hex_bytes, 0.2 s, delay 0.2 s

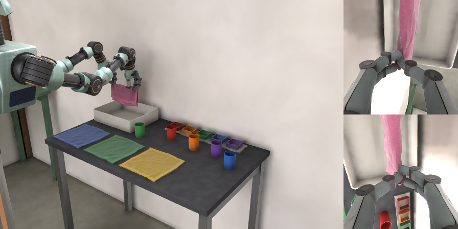R -216 625 1908, 10 93 36, 58 -35 74, 0, tips 0 -6 143, 12 5 148, -12 11 143. L -360 623 2018, 32 93 19, -57 35 -74, 0, tips 0 3 144, 12 -7 148, -12 -13 143. Base. Camera 844, 0 38 92, 100 1 0

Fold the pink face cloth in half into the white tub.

7EB86B86F74D8007E7FFF8008008008008008008008008007F578B8768A5804816FFF800800800800800800800800800800800800
